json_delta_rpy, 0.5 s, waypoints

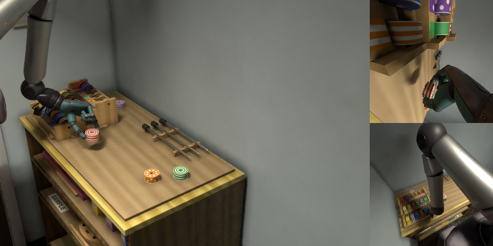R 413 -10 76, 9 -76 -64, 98 17 -6, 27, tips 15 17 124, 15 74 125, 6 44 68, -9 40 60, -21 40 54. Base. Camera -114 -1224 784, 54 70 -46, 79 -61 0

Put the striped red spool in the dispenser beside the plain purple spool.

{"arm": {"position": {"x": 29.5, "y": 55.3, "z": 66.0}, "rotation": {"roll": 21.1, "pitch": 2.4, "yaw": -2.0}, "grip": 0.12, "thumb": {"thumb_x": 0.0, "thumb_y": 5.5, "thumb_z": -0.7}, "index": {"index_x": 0.5, "index_y": -5.4, "index_z": -0.7}, "middle": {"middle_x": 0.1, "middle_y": 0.0, "middle_z": -2.1}, "ring": {"ring_x": -0.5, "ring_y": 0.5, "ring_z": -0.9}, "little": {"little_x": 0.1, "little_y": 0.4, "little_z": -1.4}}, "base": {"forward": 0.0, "left": -0.1, "turn_left": 0.0}}
